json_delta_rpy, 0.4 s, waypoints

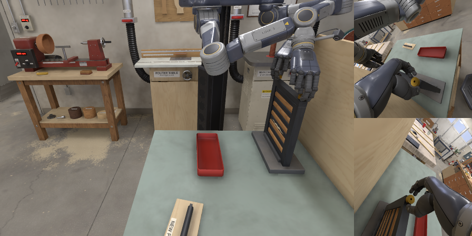R 579 -177 314, 0 0 -100, 75 -66 0, 33, tips 14 23 124, 24 71 126, 7 71 125, -10 40 66, -21 39 59. L 392 -58 313, 0 -1 -100, -26 97 0, 33, tips 15 -23 124, 24 -70 125, 6 -71 125, -10 -40 66, -21 -39 60. Base. Camera 944 -838 578, -78 42 -47, 48 87 -3

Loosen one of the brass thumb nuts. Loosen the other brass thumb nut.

{"right": {"position": {"x": 0.7, "y": -0.2, "z": -1.0}, "rotation": {"roll": 0.0, "pitch": 0.1, "yaw": 0.1}, "grip": 0.22, "thumb": {"thumb_x": 0.5, "thumb_y": 2.0, "thumb_z": 0.1}, "index": {"index_x": 0.0, "index_y": -10.3, "index_z": 0.1}, "middle": {"middle_x": 0.0, "middle_y": -8.6, "middle_z": 0.1}, "ring": {"ring_x": 0.0, "ring_y": 0.0, "ring_z": 0.1}, "little": {"little_x": 0.2, "little_y": 0.0, "little_z": 0.1}}, "left": {"position": {"x": 0.4, "y": 0.7, "z": -0.5}, "rotation": {"roll": 0.6, "pitch": -0.2, "yaw": -0.5}, "grip": 0.22, "thumb": {"thumb_x": 0.1, "thumb_y": -5.7, "thumb_z": 0.0}, "index": {"index_x": 0.0, "index_y": 6.8, "index_z": 0.0}, "middle": {"middle_x": 1.0, "middle_y": 8.6, "middle_z": 0.1}, "ring": {"ring_x": 0.0, "ring_y": -0.2, "ring_z": -0.8}, "little": {"little_x": 0.3, "little_y": 0.1, "little_z": 0.0}}}
